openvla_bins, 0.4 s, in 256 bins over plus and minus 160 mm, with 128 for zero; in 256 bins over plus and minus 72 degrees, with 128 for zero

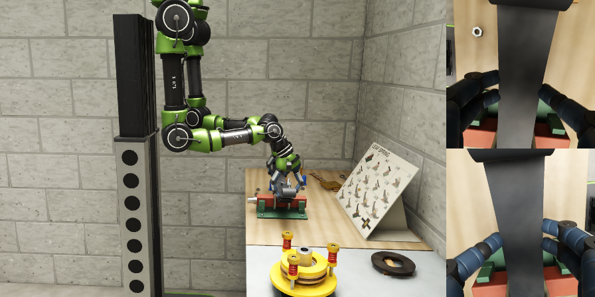R 233 168 1329, -6 99 9, -100 -6 5, 38, tips 0 -26 144, 12 29 147, -12 29 146. L 247 111 1577, -4 93 37, 100 6 -4, 38, tips 0 27 144, 12 -28 146, -12 -28 146. Base. Camera 1435, 1 -97 -23

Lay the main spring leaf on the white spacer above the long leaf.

128 129 128 128 128 128 63 128 97 142 128 157 139 128 155 138 128 130 129 128 128 128 63 128 159 143 128 100 139 128 101 138 128 128 128
